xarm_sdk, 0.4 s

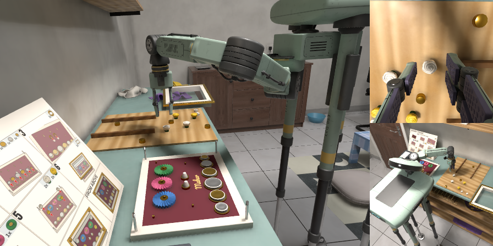R 673 -52 109, 0 0 -100, 100 0 0, 40. Base. Camera 661 844 383, -7 -93 -35, -99 10 -5
arm.set_servo_cartesian([672.8, -52.2, 109.3, -180.0, -0.2, 89.8])
arm.set_gripper_position(284)
base.move(0.0, 0.0, 0.0)

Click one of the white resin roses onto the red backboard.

arm.set_servo_cartesian([671.5, -80.4, 80.1, -180.1, 0.1, 89.8])
base.move(0.0, -0.1, 0.0)
